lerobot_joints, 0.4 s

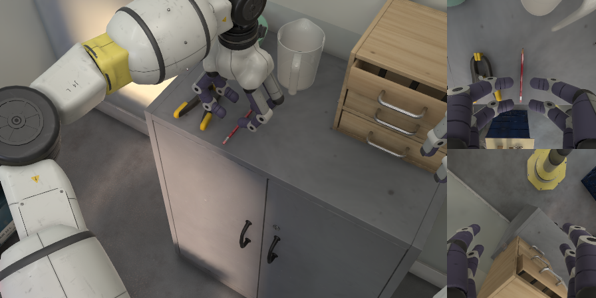R joints 132 17 -104 79 -51 97 122, 660 -85 249, 0 0 -100, -46 89 0, 202, tips 29 -117 235, 29 116 235, -29 116 235, -29 -116 235. L joints -55 139 60 82 -64 88 -73, 780 437 56, 0 -1 -100, -27 -96 0, 35, tips 29 30 212, 29 -30 213, -29 -30 214, -29 30 214. Torso joints 462. Camera 1 220 985, 57 19 -80, 29 -96 -2
{"right_j1.pos": 132.5, "right_j2.pos": 17.0, "right_j3.pos": -104.5, "right_j4.pos": 79.1, "right_j5.pos": -50.8, "right_j6.pos": 97.1, "right_j7.pos": 122.2, "right_grip.pos": 100, "right_thumb_x.pos": 29.5, "right_thumb_y.pos": -116.6, "right_thumb_z.pos": 234.6, "right_index_x.pos": 29.5, "right_index_y.pos": 116.4, "right_index_z.pos": 234.7, "right_middle_x.pos": -29.5, "right_middle_y.pos": 116.4, "right_middle_z.pos": 234.7, "right_ring_x.pos": -29.5, "right_ring_y.pos": -116.4, "right_ring_z.pos": 234.7, "left_j1.pos": -55.0, "left_j2.pos": 138.6, "left_j3.pos": 59.7, "left_j4.pos": 81.8, "left_j5.pos": -64.2, "left_j6.pos": 87.8, "left_j7.pos": -72.7, "left_grip.pos": 17, "left_thumb_x.pos": 29.5, "left_thumb_y.pos": 30.5, "left_thumb_z.pos": 212.0, "left_index_x.pos": 29.5, "left_index_y.pos": -30.4, "left_index_z.pos": 213.3, "left_middle_x.pos": -29.5, "left_middle_y.pos": -30.2, "left_middle_z.pos": 213.7, "left_ring_x.pos": -29.5, "left_ring_y.pos": 30.1, "left_ring_z.pos": 213.6, "t1.pos": 462.4}

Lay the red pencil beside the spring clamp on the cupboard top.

{"right_j1.pos": 132.5, "right_j2.pos": 17.0, "right_j3.pos": -104.5, "right_j4.pos": 79.2, "right_j5.pos": -50.9, "right_j6.pos": 97.0, "right_j7.pos": 122.2, "right_grip.pos": 100, "right_thumb_x.pos": 29.5, "right_thumb_y.pos": -116.6, "right_thumb_z.pos": 234.7, "right_index_x.pos": 29.5, "right_index_y.pos": 116.3, "right_index_z.pos": 234.7, "right_middle_x.pos": -29.5, "right_middle_y.pos": 116.3, "right_middle_z.pos": 234.7, "right_ring_x.pos": -29.5, "right_ring_y.pos": -116.3, "right_ring_z.pos": 234.7, "left_j1.pos": -50.3, "left_j2.pos": 137.4, "left_j3.pos": 60.9, "left_j4.pos": 82.5, "left_j5.pos": -62.4, "left_j6.pos": 93.1, "left_j7.pos": -72.4, "left_grip.pos": 36, "left_thumb_x.pos": 29.5, "left_thumb_y.pos": 49.5, "left_thumb_z.pos": 234.0, "left_index_x.pos": 29.5, "left_index_y.pos": -50.3, "left_index_z.pos": 234.5, "left_middle_x.pos": -29.5, "left_middle_y.pos": -50.5, "left_middle_z.pos": 234.9, "left_ring_x.pos": -29.5, "left_ring_y.pos": 50.3, "left_ring_z.pos": 234.8, "t1.pos": 462.6}
